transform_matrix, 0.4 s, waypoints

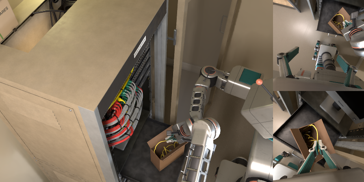R 546 39 222, 46 -4 -89, 68 -63 38, 3. L 358 218 468, 0 0 -100, 0 -100 0, 144. Camera 319 782 1645, 29 -54 -79, -91 -41 -6
right matrix: 0.574 0.677 0.461 0.546 0.776 -0.630 -0.041 0.039 0.263 0.381 -0.886 0.222; gripper: 0.003
left matrix: 1.000 0.001 -0.001 0.358 0.001 -1.000 -0.003 0.218 -0.001 0.003 -1.000 0.468; gripper: 0.144

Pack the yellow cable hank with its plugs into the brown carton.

right matrix: 0.486 0.866 0.116 0.540 0.860 -0.498 0.112 0.032 0.155 0.045 -0.987 0.141; gripper: 0.000
left matrix: 1.000 0.001 -0.001 0.357 0.001 -1.000 -0.002 0.218 -0.001 0.002 -1.000 0.468
